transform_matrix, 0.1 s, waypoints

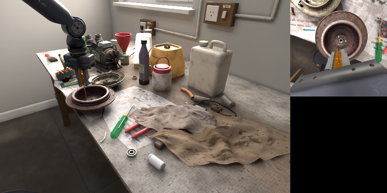R 550 32 124, 0 0 -100, 65 -76 0, 19. Base. Camera 348 -702 461, 50 71 -49, 82 -58 0
matrix: 0.758 0.652 -0.003 0.550 0.652 -0.758 -0.003 0.032 -0.004 0.000 -1.000 0.124; gripper: 0.019
base: 0.000 0.000 0.000

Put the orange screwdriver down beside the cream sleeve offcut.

matrix: 0.185 0.983 -0.003 0.551 0.983 -0.185 0.003 0.032 0.003 -0.003 -1.000 0.131; gripper: 0.000
base: -0.001 0.000 0.000
